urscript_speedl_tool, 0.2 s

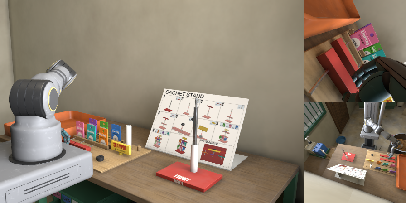R -402 455 1281, 34 94 -3, 64 -21 74, 22, tips 13 23 104, 17 57 105, 3 58 105. Base. Camera 481, 0 19 98, 100 -1 0

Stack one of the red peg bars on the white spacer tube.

speedl(in_tool([-0.009, 0.004, -0.019, 0.00, 0.00, 0.00]), a=5)
rq_move(233)
set_thumb([0.000, 0.000, 0.000])
set_index([0.002, -0.009, -0.002])
set_middle([0.000, 0.000, 0.000])
set_base([0.000, 0.000, 0.00])
